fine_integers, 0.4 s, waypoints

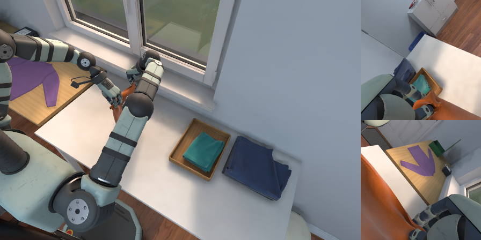R 587 52 336, 2 -1 -100, 1 100 -1, 1, tips 12 36 103, 19 50 107, -1 50 106, -11 41 103. L 436 51 335, 1 -1 -100, -1 100 -1, 0, tips 16 -40 102, 18 -53 107, 0 -46 105, -11 -42 103. Base. Camera 48 -452 1028, 55 25 -80, 50 -86 7
58706,5196,33570,94,31241,-93,92,1183,3647,10255,1870,5043,10689,-59,4955,10631,-1100,4118,10342,43630,5145,33511,-231,31342,-117,0,1648,-4004,10156,1815,-5268,10698,36,-4607,10486,-1080,-4192,10258,0,0,0

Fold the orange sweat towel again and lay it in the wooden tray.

58906,4718,33503,115,31245,-9,0,1913,7155,7802,1571,1968,9056,468,3325,9754,-1051,3914,10259,43730,4664,33500,-234,31348,-29,0,1904,-7208,7829,1533,-2076,9068,395,-3357,9802,-1055,-4064,10196,3216,-9037,1
